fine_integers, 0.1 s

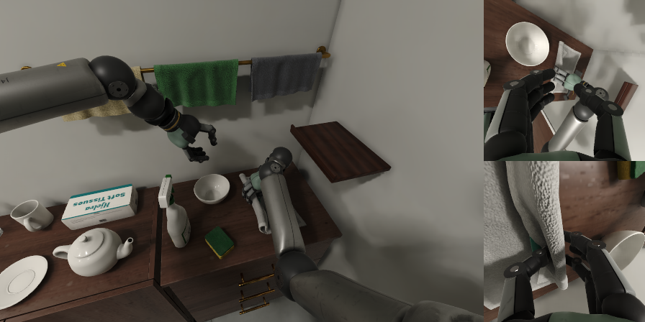R 632 -116 54, 7 41 -91, -11 91 40, 24, tips 0 -26 144, 23 1 146, 0 16 146, -23 2 147. L 640 29 320, 30 -47 -83, 32 -77 55, 30, tips 0 24 145, 23 -23 147, 0 -23 147, -23 -23 147. Base. Head -8 42. Camera 139 -11 706, 73 -10 -67, -14 -99 0
63211,-11576,5371,-1437,29824,6294,2356,0,-2552,14411,2303,103,14642,0,1574,14572,-2303,190,14681,63954,2903,32023,25146,5351,2709,3010,0,2445,14482,2303,-2295,14674,0,-2335,14661,-2303,-2314,14653,0,0,0,-1396,7319

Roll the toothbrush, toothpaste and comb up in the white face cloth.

63233,-11795,5423,-1271,29474,7749,888,0,-2063,14299,2303,-185,14529,0,1650,14581,-2303,-189,14522,63951,2920,32030,25146,5350,2709,3029,0,2540,14536,2303,-2333,14668,0,-2377,14689,-2303,-2388,14642,-14,17,1,-1392,7316
